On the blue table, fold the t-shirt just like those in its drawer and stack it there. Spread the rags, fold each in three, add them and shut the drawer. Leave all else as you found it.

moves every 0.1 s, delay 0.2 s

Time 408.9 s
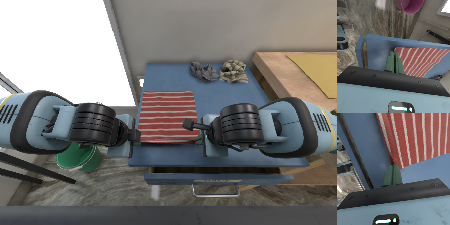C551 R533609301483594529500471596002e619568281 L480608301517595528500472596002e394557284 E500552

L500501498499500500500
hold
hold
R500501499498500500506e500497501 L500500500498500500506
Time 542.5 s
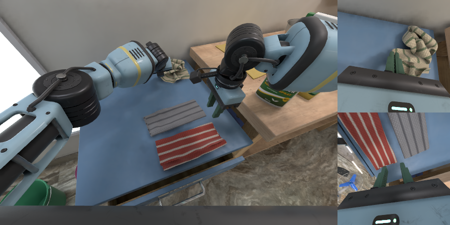C551 R544589321499600505478495597035e616537288 L496604401502575566598484514001e453551301 E500552

L488491483496489487500
L487491482496489487500
L486492481495489487500
L485493481495489487500
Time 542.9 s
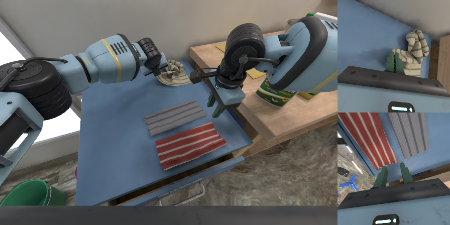C551 R545589321499600505478495597035e616537288 L492599394505578563591470530001e438547302 E500552

L484495481496488487500
L483496481496488488500
L482497480496489488500
L483498482496491489500
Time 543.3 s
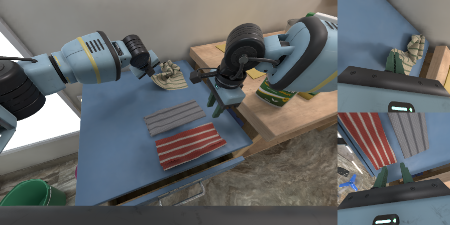C551 R545589321499600505478495597035e616537288 L485596386510580560577456546001e424546300 E500552

L487500486497493491500
L492501491498495495500
L497500496499498498500
hold
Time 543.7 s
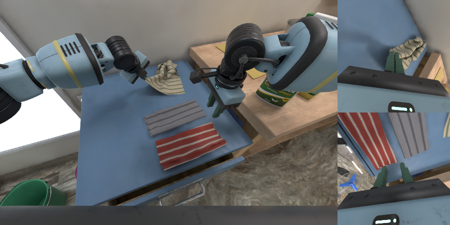C551 R545589321499600505478495597035e616537288 L478595378515581557561447559001e411547295 E500552

hold
hold
B500500501
B499501510
B497504527
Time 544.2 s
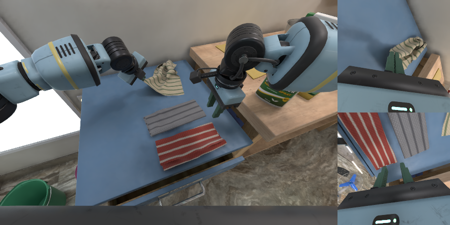C551 R545589321499600505478495597035e616537288 L477595377515581557560447560001e411547295 E500552

B494506545
B492508557
B492509562
B493508559
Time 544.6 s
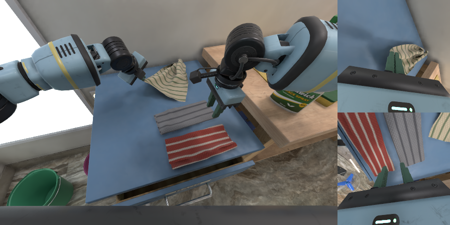C551 R544589321499600505478495597035e618537286 L477595377515581557560447560001e414547298 E500552

B494506548
B496504532
B498502514
hold
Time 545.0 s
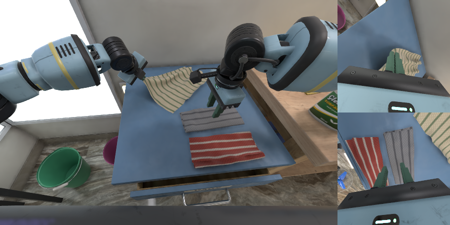C551 R545589321499600505478495597035e617537287 L478595377515581557560447560001e413547297 E500552

L501501501
hold
hold
hold
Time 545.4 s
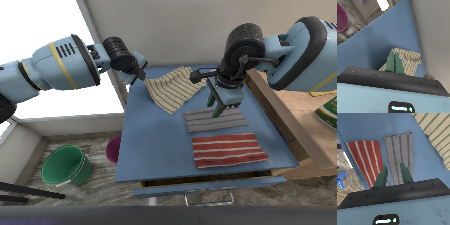C551 R544589321499600505478495597035e616537288 L478595377515581557560447560001e411547295 E500552

L497500494498497498500
L495501488495495495500
L491502482493492493500
L489502478491490491500
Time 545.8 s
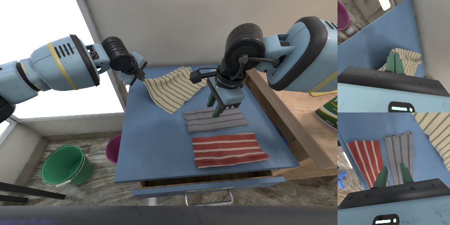C551 R544589321499600505478495597035e616537288 L477595375515582556557447563001e410547295 E500552

L488502476490490491500
L488503476490490491500
L489503476490489490500
L489502476490489490500
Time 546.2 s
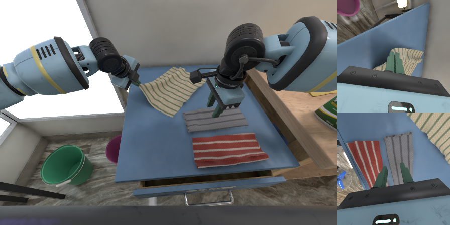C551 R545589321499600505478495597035e616537288 L472596366519586547541450576001e404548292 E500552

L488502476490490491500
L489502476490490491500e482500487
L492502481492492492500
L494501487494495495500
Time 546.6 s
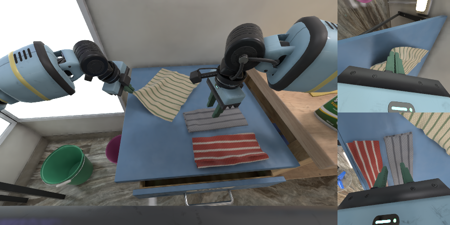C551 R545589321499600505478495597035e616537288 L467597356525589538521457588001e395550286 E500552

L497500494497497498500
L499500498499499499500
hold
hold
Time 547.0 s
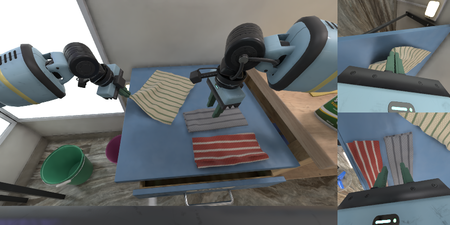C551 R545589321499600505478495597035e616537288 L465597351528590534512462592001e391550283 E500552

hold
hold
R491501501500503500500
R480503502500507500500
R470505503499510500500
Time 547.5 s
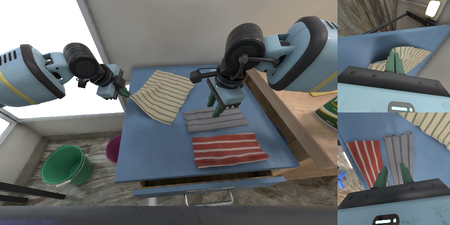C551 R544589321499600505479495598035e616537288 L465598351528590533512462592001e391550283 E500552

R465507504499513500500
R464508504499514500500
R466508504499514500500
R469509505499514500500
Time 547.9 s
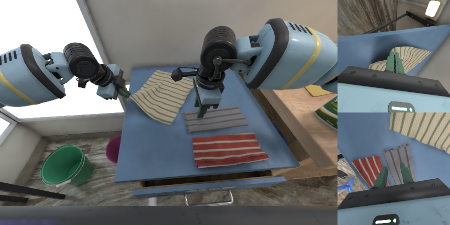C551 R531591323500600504495496600035e606538294 L465598351528590533512462592001e391550283 E500552

R472510505500514500500
R476511505500514500500
R479511506499513501500
R482511507499510501500
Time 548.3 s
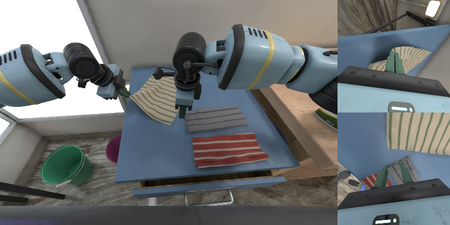C551 R517596325501600502518497598035e590540300 L465598351528590533512462592001e391550283 E500552

R484512507499507500500
R485514507500505500500
R487515507500505501500
R489516507499505501500e488505501
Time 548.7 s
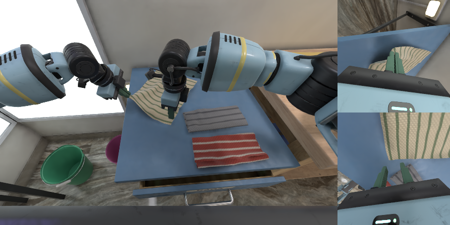C551 R511600328501600501529499596035e583543301 L465598351528590533512462592001e391550283 E500552

R491516506499505500500e488505501
R494513505500504500500
R497510503
R499504502
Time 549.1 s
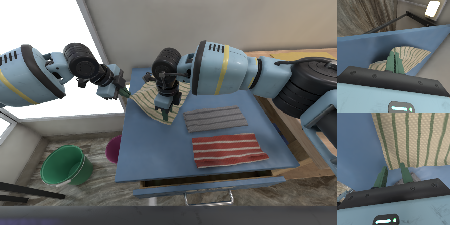C551 R506608331500600500537500593035e577546302 L465598351528590533512462592001e391550282 E500552

R500501501
hold
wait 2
R501503499
R502506498
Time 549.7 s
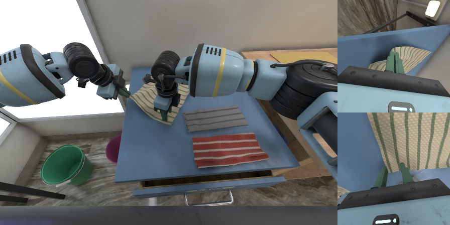C551 R506609331500600500537500593035e576547302 L465597351528590533512462592001e391550282 E500552

R501508498
R501507499
R500507499
R500506500
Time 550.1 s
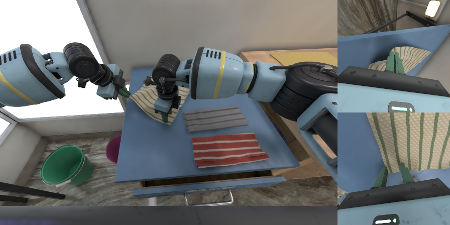C551 R506611331500600500537500593035e577548302 L465597351528590533512462592001e391550282 E500552

hold
R500501500
hold
hold
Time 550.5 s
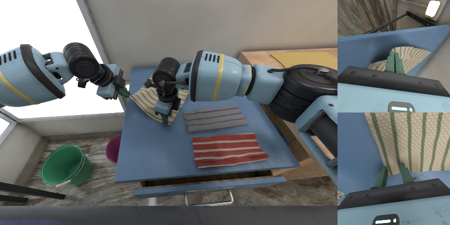C551 R506613331500600500537500593035e577549301 L465597351528590533512462592001e391550282 E500552

hold
R500501500
R500502500
R500504500
R500504500
R500505500
hold
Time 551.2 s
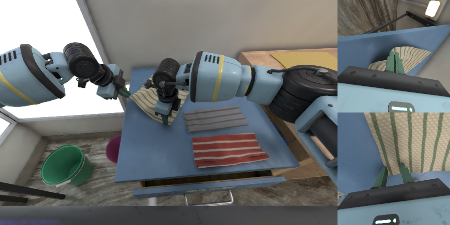C551 R506614331500600500537500593035e577550302 L465597351528590533512462592001e391550283 E500552

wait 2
L500500501
R500504500
R500504501500501500490
R501504502500501500490
R501504503499500500490
R502504504
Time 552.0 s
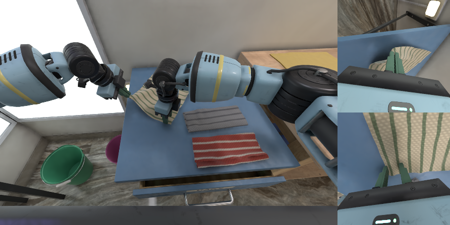C551 R506614331500600500538500593025e577550302 L465597351528590533512462592001e391550283 E500552

R502504503500500500495
R502504503
R502504503500500500494
R502504504
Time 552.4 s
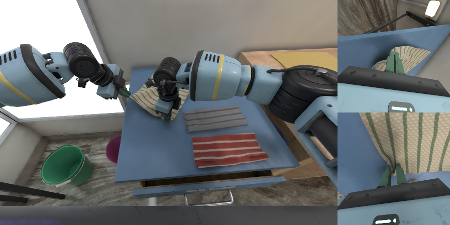C551 R507614332500600500538500593014e577550302 L465597351528590533512462592001e391550283 E500552

R502504503500500500495
R502504504
hold
hold
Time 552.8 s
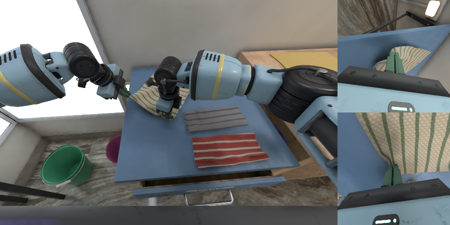C551 R507614334500600500538500593002e577550302 L465597351528590533512462592001e391550283 E500552

hold
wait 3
R503503501500497500500 L498503495498500500500
R504501501501495500500 L496506490497500499500
R506498500501492501500 L494509484496500498500
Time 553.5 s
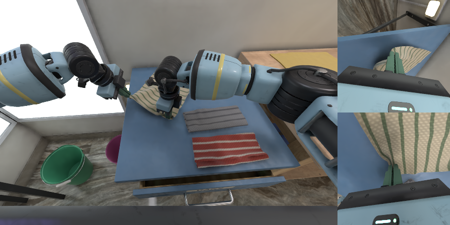C551 R508614334500600500536500593002e577550302 L465598350528590533512463592001e391550282 E500552

R507496499501490501500 L494509479495501498500
R506494498502490501500 L494509477494501498500
R505495496502490501500 L495509477493501498500
R504496495502490501500 L497509477493500498500
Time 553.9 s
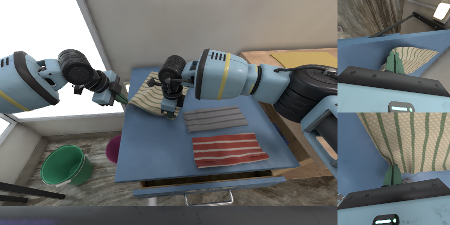C551 R510612334498600502524498597002e581549301 L462601342531591526512469594001e386552278 E500552

R504498495501490500500 L497507477494499499500
R503499493501491500500 L499506476495497500500e492497492
R503500491501492500500 L499506477496494501500
R503500489500493500500 L500506477497493501500
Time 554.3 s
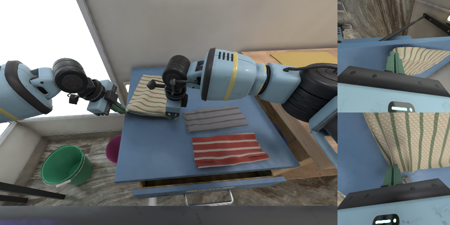C551 R512611332497600504511497599002e584548301 L461604333533593519511476597001e383553275 E500552

R502501488500493500500 L501506476497493501500
R502501487500493500500 L501505476497493502500
R502501486500493500500 L502505476496493502500
R503500485501493500500 L502504476496493502500
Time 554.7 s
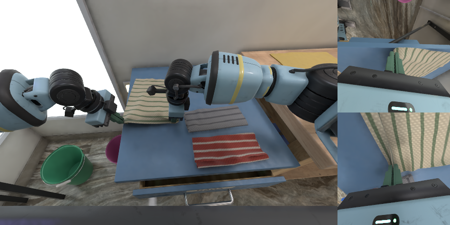C551 R513611327496600504500496600002e587548300 L461607323529594518501481598001e381553272 E500552

R503501484501493500500 L502503476497493502500
R503500483500494500500 L502502476497494501500
R503501482500496500500 L503502477497495501500
R503501482 L503502477497497501500
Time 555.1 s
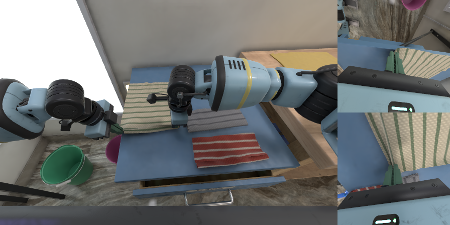C551 R514611319496600505489495599002e591548299 L462609312525595517490485598001e379554270 E500552

R504501481 L503501476497499502500
R504500479499499499500 L502501476497499501500e500497499
R504500477 L503501477497499501500
R504500476 L502501477497499501500
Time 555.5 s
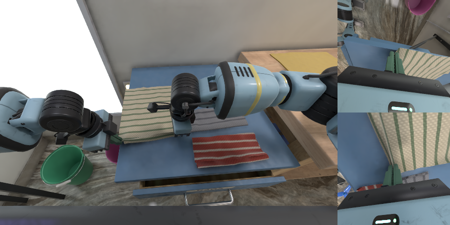C551 R515612311496600505487495599002e593548298 L464609301523596514487489599001e378554269 E500552

R504501475500500500500e504497499 L503501477497499501500
R504501474e504497499 L503500477497499502500
R504500475500499500500 L504500478497499502500
R503500479 L503500483
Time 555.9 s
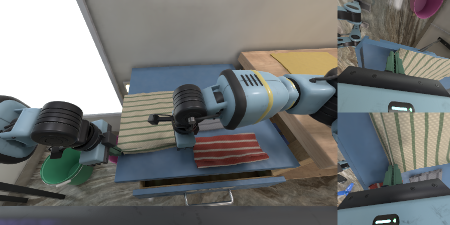C551 R517612300496600505487495599002e596547298 L465609292521597510486493599001e379554269 E500552

R502500485 L502501488498500500500
R501500492 L500500494
L500500498
hold
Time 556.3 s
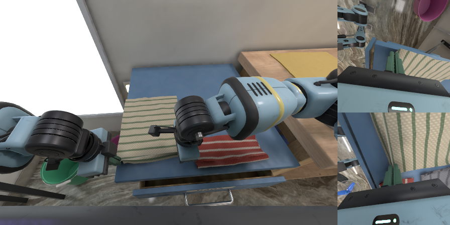C551 R518612294496600505486495599002e596548298 L466610286520598508485495599001e379555269 E500552

hold
R500495501499501500500 L499495502499502500500
R501490502499503500500 L499489504498503500500
R501484506498503499500 L498483508498503500500
R500481509 L498481511499503500500
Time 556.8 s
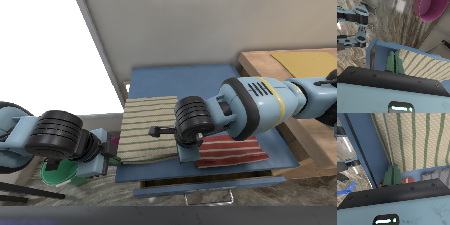C551 R518610294496600504487496599002e597547298 L466608287520598507487496599001e379554270 E500552

R499481513499500500500 L498481515499501500500
R499483516499500500500 L498483517498500500500
R499487519 L498486519
R498490520499500500500 L498489521499500500500
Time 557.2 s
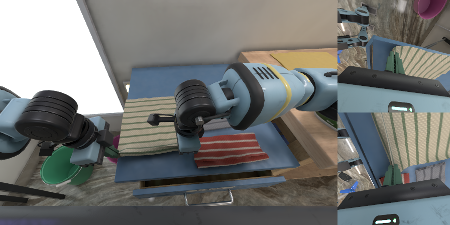C551 R517603298496600502489498599002e597543298 L465600292521598504490498599001e379550271 E500552

R498493522499500500500 L497492523499500500500
R498495523499500499500 L497495524e505494506
R498499523 L497499524499500500500
R498503523 L497503524
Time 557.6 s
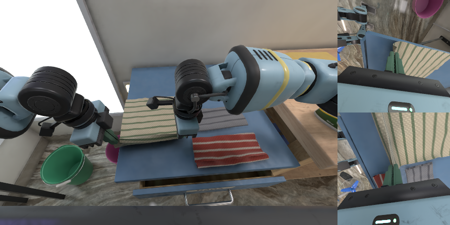C551 R517599306496600500489499599002e596542298 L465596300521598503490500599001e381549273 E500552

R498507523500500500500 L497508523
R498510522 L497510523
R498513519 L497514521
R498516517 L498517518
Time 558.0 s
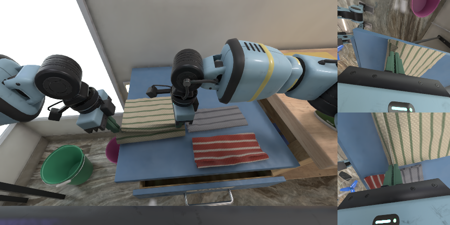C551 R515600317497600499490500599002e592543299 L463598311521598501490501599001e383549276 E500552

R499519515 L498520514
R499520512 L498521512
R500517508 L499518508
R500512504 L499513504
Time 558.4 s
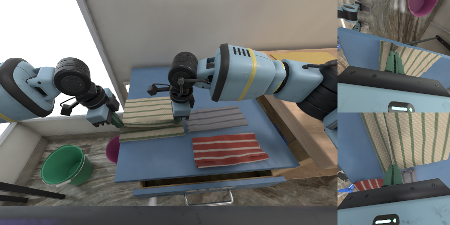C551 R515606323497600499489501599002e590546300 L463604318521598501490501599001e385552277 E500552

R500506501 L499507502
R500502500
hold
hold
